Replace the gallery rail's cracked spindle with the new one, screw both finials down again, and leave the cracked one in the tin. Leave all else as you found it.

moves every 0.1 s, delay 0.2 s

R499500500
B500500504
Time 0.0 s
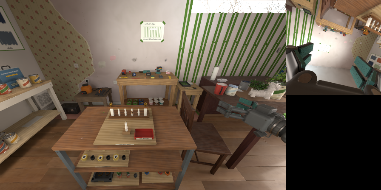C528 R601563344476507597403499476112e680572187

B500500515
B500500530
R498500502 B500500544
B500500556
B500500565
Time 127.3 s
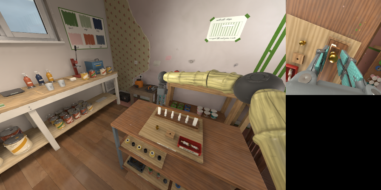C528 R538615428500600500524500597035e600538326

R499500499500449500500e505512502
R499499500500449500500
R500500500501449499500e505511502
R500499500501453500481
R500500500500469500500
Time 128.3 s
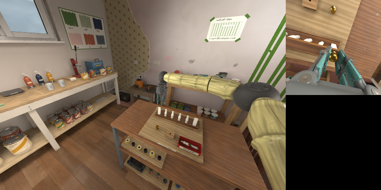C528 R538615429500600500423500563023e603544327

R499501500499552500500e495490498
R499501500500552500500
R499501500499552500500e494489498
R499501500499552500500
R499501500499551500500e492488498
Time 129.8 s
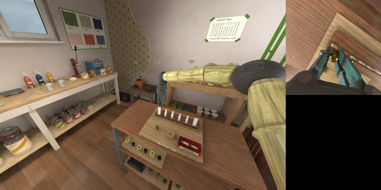C528 R538615428500600500591500457022e588523324

R500502500499552500500e482488498
R500502500499552500500
R500502500499548500500
R500502500499530500500e488493499
R500502500500511499500
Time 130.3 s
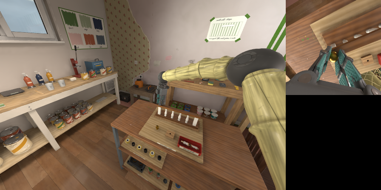C528 R538615429499600500517501401022e578515322

hold
hold
R500502500500499500512
R500501500500495500500
R500501500500477500500
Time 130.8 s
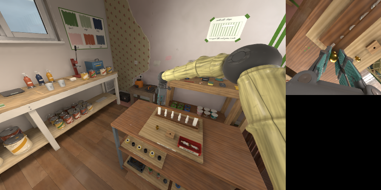C528 R538615429500600501499501400022e577515322

R500499500500459500500e518512502
R500499500500450500500
R500500500501449500500e520514503
R499500500501449500500
R500499500501449500500e517515504
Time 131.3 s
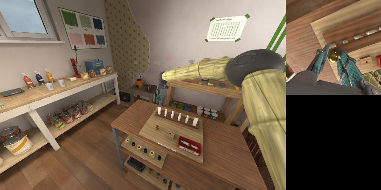C528 R538615429500600500556500417035e585520323

R500500500500449500500
R500500500500449500500e515515502
R500500500500449500500
R500500500501449500500e513515503
R499500500501449500500
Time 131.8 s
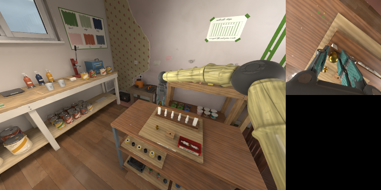C528 R538615428500600500600500498035e593528324

R500500499500449500500e511514502
R499500499500449500500
R500501500501449500500e509514503
R500500501501449500500
R500500500500449500500e507514503
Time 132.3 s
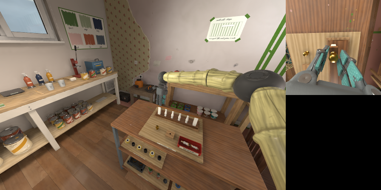C528 R538615428500600500559500581035e599535326

R499499500500449500500
R500500499501449499500e507513502
R500500500501449500500
R500500500500449500500e505512502
R500500500500449500500
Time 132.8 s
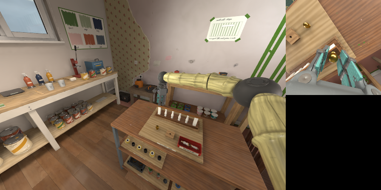C528 R538615428500600500467500595035e602542327

R499500500501452500482e505510501
R500500500501469500500
R500501500500491500500
R500500500500519500500
R500500500500541500500e497492499
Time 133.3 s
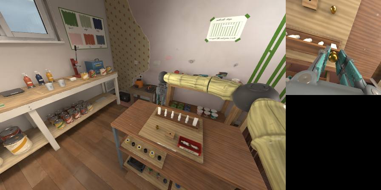C528 R538615428500600500412500547023e604546328

R500500500499550500500
R500500500499552500500e495491499
R499500500499552500500
R499500500499552500500e494488498
R500500500499551500500
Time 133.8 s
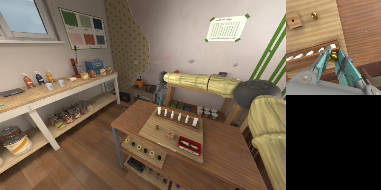C528 R538615428500600500470500595022e602541327

R500500500499551500500e493488498
R500500500499552500500
R500500500499551500500e491489499
R499500500499551500500
R499500500499552500500e490488498
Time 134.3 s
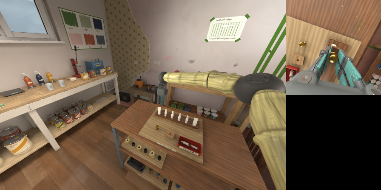C528 R538616428500600500561500579022e598534325

R499500500499552500500
R500500500499551500500e489487498
R500500500499551500500
R500500500499552500500e487487498
R500500500499552500500
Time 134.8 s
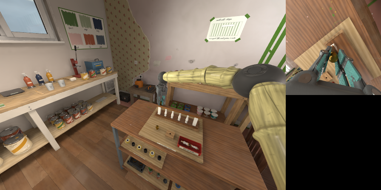C528 R538616428500600500600500495022e592526324

R500500500499551500500e484486497
R500500500500551500500
R500500500499551500500e483487497
R500500500499551500500
R500500500499548499500e481488498
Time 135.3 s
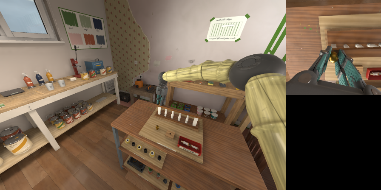C528 R538615429499600501553501415022e583519323

R500500500499530499500
hold
R500500500500502500500
hold
hold
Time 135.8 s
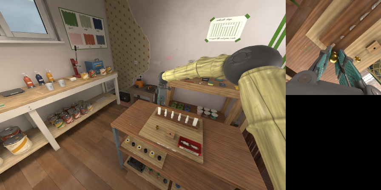C528 R538615429500600500500500400022e578515322

R500500500500499500513
R500500500500495500500
R500500500500478500500
R499500499500459500500e516511502
R499500499500450500500
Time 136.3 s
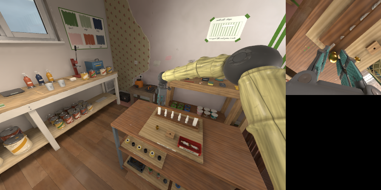C528 R539616429500600500506500400035e580516322

R500500500501449500500e520515503
R500499500501449500500
R500499500501449500500e517515503
R500500500500449500500
R500500500500449500500e515516503
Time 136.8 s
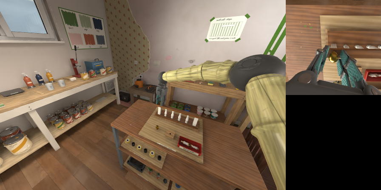C528 R538615428500600501583500444035e589524324

R500500500501449500500
R500500500501449500500
R500500500500449500500e510515503
R499500500500449500500
R500501500501449500500e510515503
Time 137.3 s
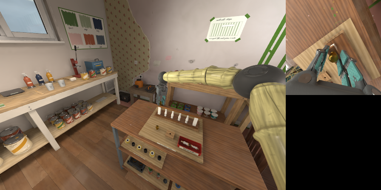C528 R538615428500600500593500536035e596531325

R500500500501449500500
R500500500501449500500e508514503
R499500500501449499500
R499500500500449499500e506513502
R499500499500449500500
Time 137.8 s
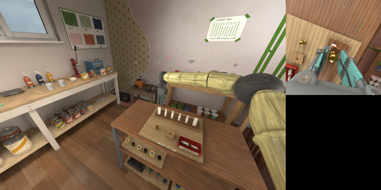C528 R538615429499600500524500597035e600538326

R500500500500449500500e507514502
R501500500501449500500
R500500500501449500500
R500500500500452500482e504510501
R499500500500469500500
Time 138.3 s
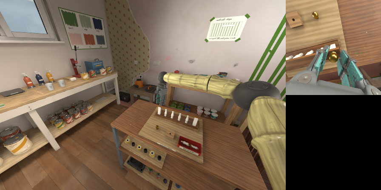C528 R538616428500600500435500576035e603544327

R500501500500491500500
R500500500500518500500
R499500500500540500500e497492499
R499500500500550500500
R499500500499552500500e495490498
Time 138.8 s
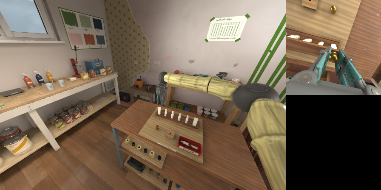C528 R538616429500600500423500563022e603545327

R500500500499552500500
R500499500499551500500e494489498
R500499500499551500500
R499499500499552500500e493489499
R499499500499552500500
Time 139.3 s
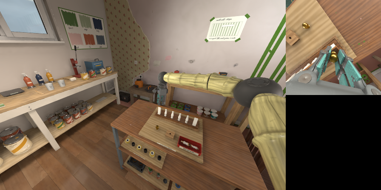C528 R538616428500600500508500600022e600538326

R499499500499552500500e491487498
R499499500499552500500
R499499500499551500500e490488498
R499499500499551500500
R499499500499552500500e489487498
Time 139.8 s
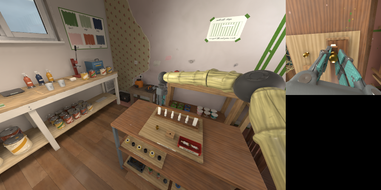C528 R538616428500600500587500550022e596531325

R499500500500551500500
R500500500500552500500e488486497
R500500500499552500500
R500500500499551500500e485486497
R499500500499551500500
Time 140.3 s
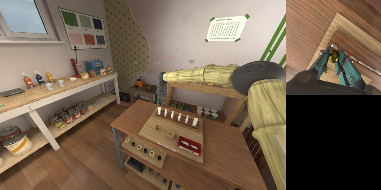C528 R538616429500600501590500457022e589524324

R499500500499551500500e483486497
R499500500499552499500
R500500500499548499500e482488497
R500500500500530499500
R500500500500511500500
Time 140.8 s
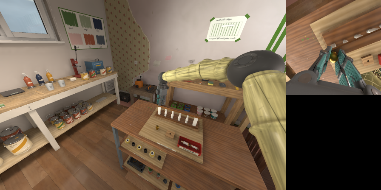C528 R538616429500600500517500401022e580517322

hold
hold
R500500500500499500513
R500500500500495500500
R499500500500478500500
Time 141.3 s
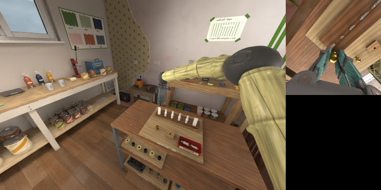C528 R538616429500600500499500400022e579516322

R499499500500459500500e516511502
R501499500501450500500
R501500500501449500500e520515503
R500500499500449500500
R500500500500449500500
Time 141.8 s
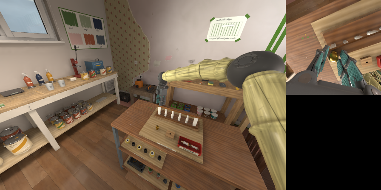C528 R538616429500600501557501418035e586521323

R500500500501449500500e515515503
R500500500501450500500
R500500500500449500500e513516503
R499500500500449500500
R500501500501449500500e511515504
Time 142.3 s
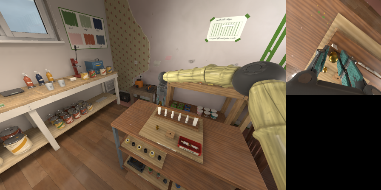C528 R538615428500600500600500499035e594529325

R500500500501449500500
R500500500501449500500e509514503
R500499500501449500500
R500500499500449499500e508514502
R500500499500449499500
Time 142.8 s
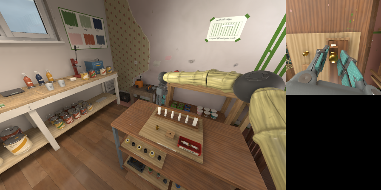C528 R538616429499600500559500581035e599536326

R499501500501449500500e506512503
R499500500501449500500
R500500500500450500500e506513502
R500500500500449500500
R500501500500449500500e505513502
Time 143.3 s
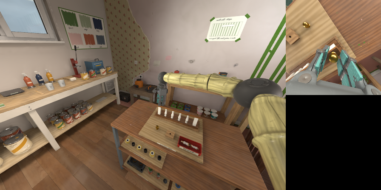C528 R538616428500600500467500595035e602543327

R500499500501452500482
R500500500501469500500
R499499500500487500500
hold
hold
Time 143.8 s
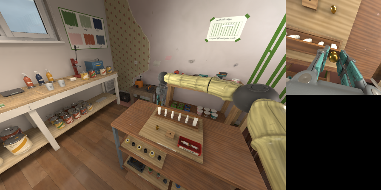C528 R538616429500600500412500547023e604547328

hold
hold
R499500500500521500500e499498500
R499500500500541500500
R499500500500549500500e496490498
R499500500500550500500
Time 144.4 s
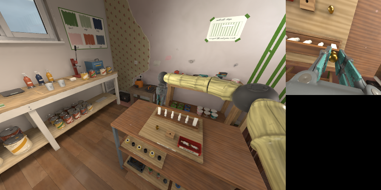C528 R538616429500600500429500570023e603545327

R499500500499550500500e495491499
R499500500499550500500
R499500500499550500500e494489498
R499500500500550500500
R499500500500550500500e493488498
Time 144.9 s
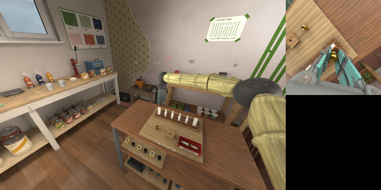C528 R538616428500600500514500599023e601539327

R499500500499550500500
R499500500499550500500e492489498
R499500500499548500500
R499500500500540500500
R499500500500532500500e494493499
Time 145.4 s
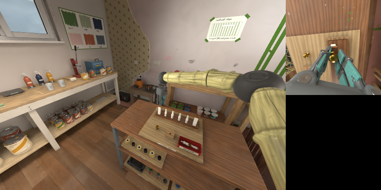C528 R538616428500600500587500549023e597532325

R499500500500528500500
R499500500500526500500
R499500500500526500500
R499500500500527500500e495494499
R499500500500527500500
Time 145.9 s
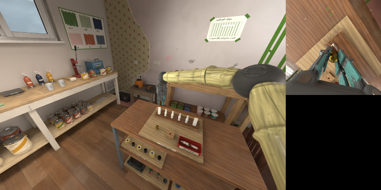C528 R538616428500600500600500496022e593528324

R499500500499526501500
R499500500499527501500
R499500500500494500500e501501500
R499500499501482499500
hold
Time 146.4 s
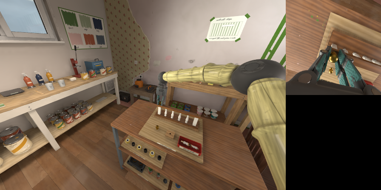C528 R538616428500600500594500465023e591525324

hold
hold
R499500500500499500524
hold
hold
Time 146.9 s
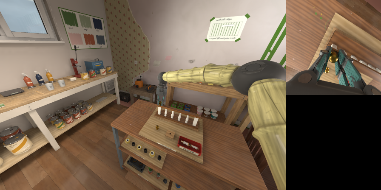C528 R538616428500600501596500472024e591526324

R500499500
hold
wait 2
R500495500
R500490499
R499486493503499501500
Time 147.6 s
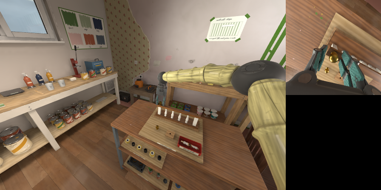C528 R538615428500600501596500473046e591525324

R497487486507498501500e516481484
R495494475513496501500e525472473
R492505464519494502500e528465465
R490516454521493502500e524462462
R489524449520492501500e511462465
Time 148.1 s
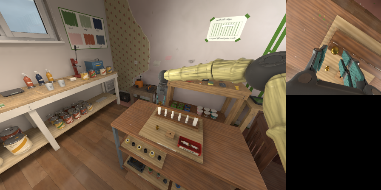C528 R537611421499599515597505477046e600513313

R488530447515491500500e496466473
R488533448510492499500e483471482
R490532454505494499500e478478490
R492528461501496499500e479486497
R494522472499497499500
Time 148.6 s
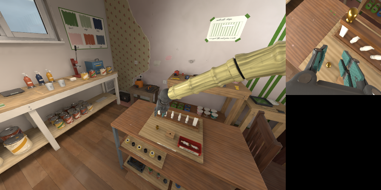C528 R531626394494590543599509494046e596496300

R497514484
R499507493
hold
R499500499
hold
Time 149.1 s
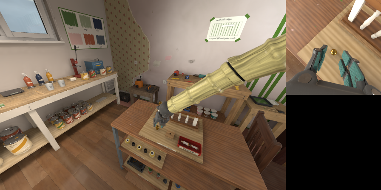C528 R529634383493590543600508498047e591494300

R500500500
hold
hold
hold
R500501502496500499500
R500504505490500498500
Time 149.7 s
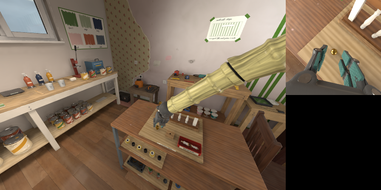C528 R529634383493590542600508498047e591494300

R501508510483500497500e524535520
R500512511477500497500e525547528
R500516510477500497500e515547530
R499519508480500497500
R499520505488500498500
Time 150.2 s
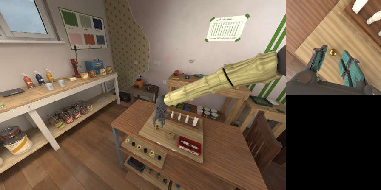C528 R529639387498599512600502496046e600511311

R499518502495500499500
R500513500
R500509500500500500500
hold
R500501500
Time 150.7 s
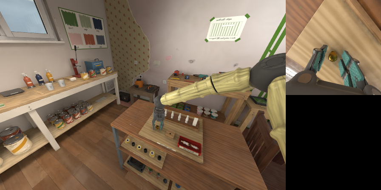C528 R529647389500600500600500495047e599520318

hold
hold
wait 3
R500500500500500500471
hold
hold
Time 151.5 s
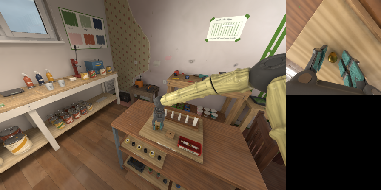C528 R529648389500600500600500495047e598520318

hold
hold
hold
R500497500
R500492500
R504484500e508495493
